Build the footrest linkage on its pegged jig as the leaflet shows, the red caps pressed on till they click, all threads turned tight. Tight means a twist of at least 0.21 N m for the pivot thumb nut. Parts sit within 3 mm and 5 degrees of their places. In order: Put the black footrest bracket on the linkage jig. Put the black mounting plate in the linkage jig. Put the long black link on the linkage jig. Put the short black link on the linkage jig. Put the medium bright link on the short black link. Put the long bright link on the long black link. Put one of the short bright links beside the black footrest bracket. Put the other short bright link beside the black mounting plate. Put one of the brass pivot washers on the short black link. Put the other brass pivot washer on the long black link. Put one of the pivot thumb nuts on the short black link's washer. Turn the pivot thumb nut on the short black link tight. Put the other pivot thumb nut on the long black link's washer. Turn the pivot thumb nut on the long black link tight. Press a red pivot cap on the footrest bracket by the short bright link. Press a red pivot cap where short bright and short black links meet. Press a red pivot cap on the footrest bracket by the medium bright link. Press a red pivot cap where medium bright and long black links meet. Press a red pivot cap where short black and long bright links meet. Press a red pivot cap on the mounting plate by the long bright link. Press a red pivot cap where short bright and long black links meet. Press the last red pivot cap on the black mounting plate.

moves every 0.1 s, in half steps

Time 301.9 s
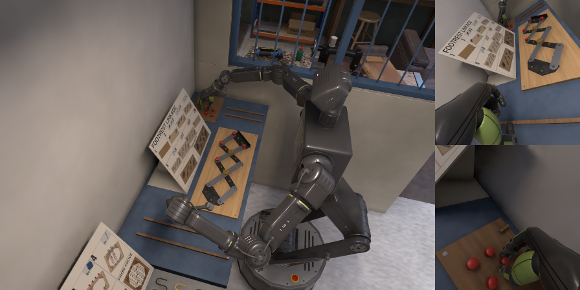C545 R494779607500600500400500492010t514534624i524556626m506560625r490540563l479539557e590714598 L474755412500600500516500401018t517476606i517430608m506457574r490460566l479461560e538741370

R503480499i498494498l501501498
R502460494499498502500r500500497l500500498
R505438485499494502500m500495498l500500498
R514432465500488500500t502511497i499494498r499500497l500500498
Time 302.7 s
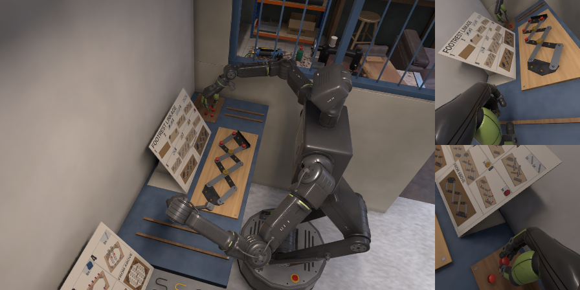C545 R501762586499600500405500470009t514534624i524556626m507560625r490541557l479541552e598708601 L475755412500600500516500401018t517476606i517430608m506457574r490460566l479461560e538741370

R535496396498472499500r499501499
R536498396498474499500l500501499
R538496397500474500500
R544498399500472500500m499494498r500502499
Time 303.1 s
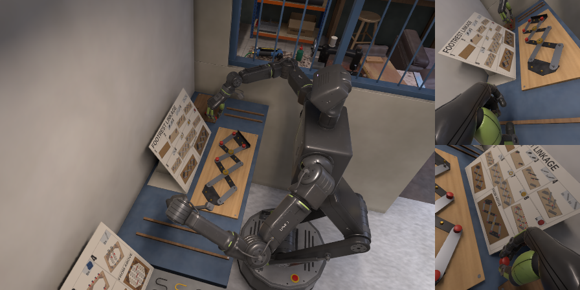C545 R508762564499600501412500452009t514534624i524556625m507560625r490542556l478542551e599708601 L474755412500600500516500401018t517476606i517430608m506457574r490460566l479461560e538742370

R548498400498472499500
R551498403498474499500
R551498403498474499500
R551498403498472499500
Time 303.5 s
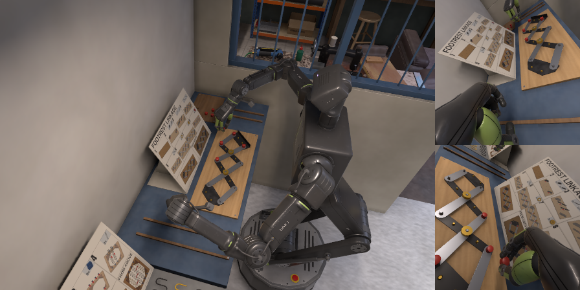C545 R519762542500600500424500435009t514534624i524556625m506560625r490543556l478542551e599708601 L475755412500600500516500401018t517476606i517430608m506457574r490460566l479461560e538742370

R549498403500472500500e471498492
R549498403500474500500e463496489
R549498403500474500500
R549500403498476499500
